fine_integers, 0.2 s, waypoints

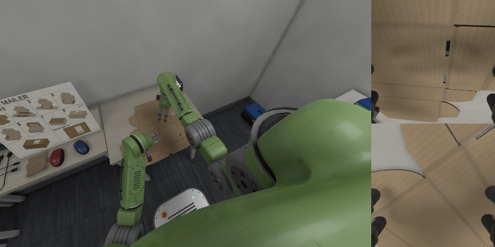R 621 -158 835, 12 13 -98, -80 59 -2, 116, tips 19 -66 147, 18 66 147, -18 66 147, -18 -66 147. L 469 13 834, 47 -10 -88, 5 100 -8, 126, tips 19 74 147, 18 -74 146, -18 -74 147, -18 74 146. Base. Camera 96 -33 1480, 49 -26 -83, -46 -89 0
62124,-15781,83502,-13435,26569,968,11639,1875,-6637,14664,1842,6602,14704,-1842,6604,14704,-1842,-6578,14719,46947,1270,83370,331,26434,-1268,12610,1894,7365,14656,1842,-7395,14621,-1842,-7385,14686,-1842,7402,14627,0,0,0

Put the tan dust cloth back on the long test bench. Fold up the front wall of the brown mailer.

63438,-14265,83306,-16755,25209,513,11765,1876,-6652,14633,1842,6721,14667,-1842,6723,14668,-1842,-6686,14690,43795,59,82976,289,26086,-1001,12610,1857,7328,14693,1842,-7347,14622,-1842,-7377,14692,-1842,7352,14628,-9,17,0
